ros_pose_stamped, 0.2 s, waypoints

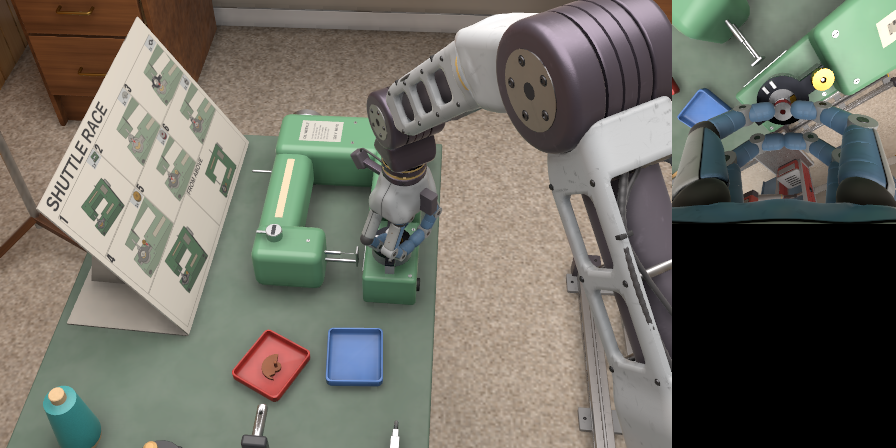R 588 -486 94, 0 -1 -100, -58 -82 0, 15, tips 18 -16 131, 18 15 131, -18 6 127, -18 -7 127. Base. Camera 550 275 999, 11 -65 -75, -99 -12 -4
pose: {position: {x: 0.5876, y: -0.4856, z: 0.0944}, orientation: {x: 0.953, y: -0.303, z: 0.004, w: 0.003}}
gripper: {position: 0.0146}
thumb: {thumb_x: 0.0179, thumb_y: -0.0160, thumb_z: 0.1305}
index: {index_x: 0.0184, index_y: 0.0145, index_z: 0.1306}
middle: {middle_x: -0.0184, middle_y: 0.0060, middle_z: 0.1268}
ring: {ring_x: -0.0184, ring_y: -0.0068, ring_z: 0.1266}
base: {forward: 0.0000, left: 0.0000, turn_left: 0.000}

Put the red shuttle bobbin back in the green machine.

pose: {position: {x: 0.5876, y: -0.4856, z: 0.0894}, orientation: {x: 0.953, y: -0.303, z: 0.004, w: 0.003}}
gripper: {position: 0.0004}
thumb: {thumb_x: 0.0180, thumb_y: -0.0088, thumb_z: 0.1270}
index: {index_x: 0.0184, index_y: 0.0036, index_z: 0.1246}
middle: {middle_x: -0.0184, middle_y: 0.0030, middle_z: 0.1254}
ring: {ring_x: -0.0184, ring_y: -0.0040, ring_z: 0.1252}
base: {forward: 0.0000, left: 0.0006, turn_left: 0.000}
